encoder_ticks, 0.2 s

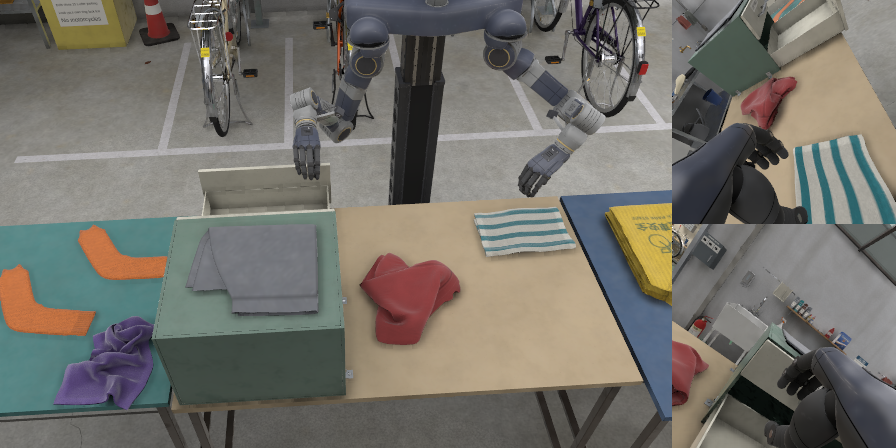R joints 102 23 -53 123 60 -70 -25, 429 -396 1070, 57 1 -82, 82 1 57, 40, tips 15 19 124, 21 75 125, 4 74 125, -12 75 122, -28 77 109. L joints 63 58 -62 94 86 -92 -47, 457 245 1001, -1 0 -100, -35 94 0, 60, tips 15 -10 125, 21 -84 126, 4 -84 125, -12 -86 122, -28 -87 109. Torso joints 614. Base. Camera 1739 -399 2181, -70 3 -71, 7 100 -2
3209,2312,1449,3446,2730,1255,1766,40,15,19,124,21,75,125,4,74,125,-12,75,122,-28,77,109,2763,2709,1346,3117,3024,999,1515,60,15,-10,125,21,-84,126,4,-84,125,-12,-86,122,-28,-87,109,614,0,0,2048

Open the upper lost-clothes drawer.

3179,2334,1480,3416,2743,1260,1762,37,15,24,124,21,73,125,4,74,125,-12,74,122,-28,77,109,2763,2709,1346,3117,3024,999,1516,60,15,-9,125,21,-85,126,4,-84,125,-12,-86,122,-28,-88,109,614,0,0,2048
